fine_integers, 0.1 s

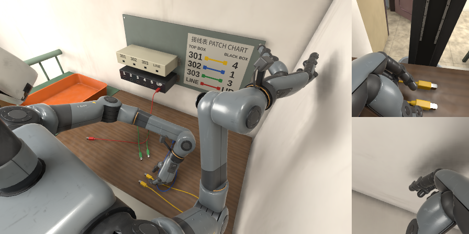R 565 -267 581, 89 37 26, 41 -91 -12, 96, tips 17 -13 122, 29 106 123, 6 107 125, -18 107 121. L 338 -13 41, -14 60 -79, 83 50 23, 14, tips 17 -25 123, 25 -67 125, 6 -44 75, -13 -40 67. Base. Camera 81 -277 733, 61 40 -68, 58 -81 5
56457,-26700,58093,-16859,-2278,-21469,9600,1685,-1272,12193,2906,10597,12349,560,10701,12461,-1797,10680,12108,33839,-1262,4145,-12055,-23427,-6862,1419,1661,-2499,12338,2535,-6729,12504,560,-4405,7455,-1308,-3997,6671,0,0,0

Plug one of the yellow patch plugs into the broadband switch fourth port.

56453,-26686,58100,-16863,-2275,-21472,9600,1682,-1267,12194,2905,10594,12350,560,10697,12462,-1797,10676,12109,33925,221,2933,-12045,-23420,-6866,1413,1728,-2447,12362,2559,-6729,12503,560,-4406,7465,-1310,-3996,6681,2,2,-3
